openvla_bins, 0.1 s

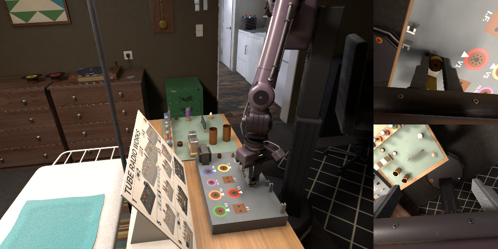R 71 -551 1094, 5 88 46, 37 -45 81, 110. L 215 176 761, 5 89 46, -91 22 -34, 21. Base. Camera 595, -5 -89 -46

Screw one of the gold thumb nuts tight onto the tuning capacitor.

128 128 128 128 128 128 255 128 128 128 130 161 145 41 128 128 128
